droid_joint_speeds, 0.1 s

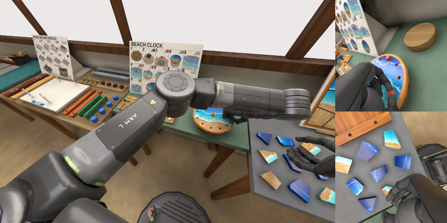R joints 93 74 -70 131 -90 89 31, 435 -271 900, 71 34 -61, -55 -26 -79, 20, tips 15 30 125, 21 65 125, 4 65 125, -13 65 121, -27 67 109. L joints 103 -16 -100 61 68 -109 130, 536 -91 830, 3 4 -100, -55 -83 -5, 1, tips 18 -35 106, 18 -57 108, 7 -44 63, -10 -42 57, -22 -42 52. Torso joints 175. Base. Camera 158 29 1253, 59 29 -75, 37 -93 -7

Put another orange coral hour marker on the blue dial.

[0.00, 0.00, 0.00, -0.01, 0.00, 0.00, 0.00, 0.79, 0.000, 0.000, 0.000, 0.000, 0.000, 0.000, 0.000, 0.000, 0.000, 0.000, 0.000, 0.000, 0.000, 0.000, 0.000, -0.04, -0.01, -0.02, -0.02, -0.02, 0.02, 0.00, 1.00, 0.000, 0.000, 0.000, 0.000, 0.000, 0.000, 0.000, 0.000, 0.000, 0.000, 0.000, 0.000, 0.000, 0.000, 0.000, 0.000, 0.000, 0.000, 0.00]
